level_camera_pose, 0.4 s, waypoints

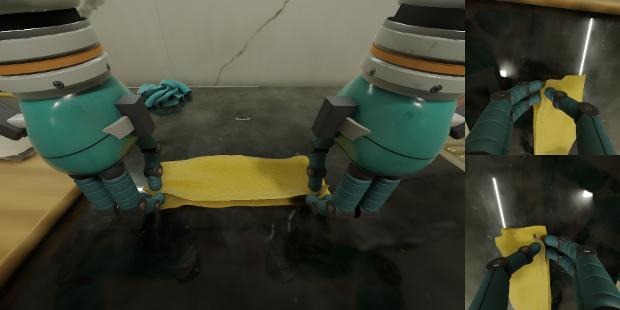R 118 178 125, 1 100 9, 1 9 -100, 5, tips 0 -11 143, 12 11 145, -12 11 145. L -111 178 125, 1 100 9, 0 -9 100, 4, tips 0 12 144, 12 -9 145, -12 -9 145. Base. Head 0 42. Camera 1052, 0 67 74, 100 0 0
R530544281501600509501509400005t500500500i500500500m500500500 L472545281501600509500491600004t500500500i500500500m500500500 B500500500 E500500

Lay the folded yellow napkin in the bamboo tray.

R530544279501600508501508400029t500487502i500511502m500511502 L472545279501600507499493600029t500511501i500485501m500486501
